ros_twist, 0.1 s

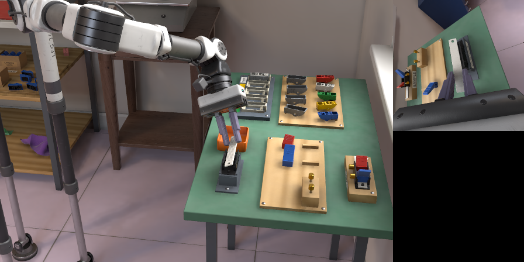R 762 31 67, 47 -49 -73, -88 -25 -40, 19. Base. Camera 1205 -1057 760, -38 78 -50, 90 43 -2

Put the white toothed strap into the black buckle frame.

twist: {linear: {x: 0.004, y: -0.012, z: -0.011}, angular: {x: -0.07, y: 0.05, z: 0.00}}
gripper: {position: 0.000}
cmd_vel: {linear: {x: 0.000, y: 0.000}, angular: {z: 0.00}}
